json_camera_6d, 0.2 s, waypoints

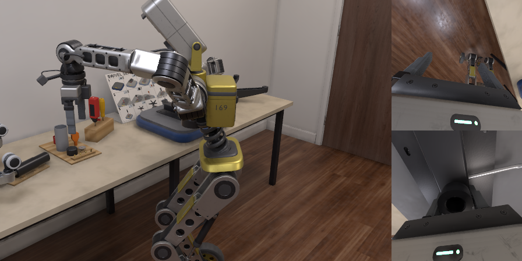R -84 -119 2342, -3 93 37, 67 -26 70, 58. L -352 -24 1203, -3 93 38, -3 -38 93, 110. Base. Camera 1528, 2 -93 -38
{"right": {"position": [-0.084, -0.119, 2.342], "rotation": [-0.745, -0.268, 0.611, 0.667, -0.262, 0.698], "gripper": 0.058}, "left": {"position": [-0.352, -0.024, 1.203], "rotation": [-0.999, -0.014, -0.033, -0.026, -0.377, 0.926], "gripper": 0.110}, "base": [0.000, 0.000, 0.000]}

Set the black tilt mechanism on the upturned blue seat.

{"right": {"position": [-0.083, -0.121, 2.340], "rotation": [-0.744, -0.270, 0.611, 0.667, -0.263, 0.697], "gripper": 0.048}, "left": {"position": [-0.352, -0.024, 1.202], "rotation": [-0.999, -0.014, -0.034, -0.026, -0.378, 0.925], "gripper": 0.110}, "base": [0.000, 0.000, 0.000]}
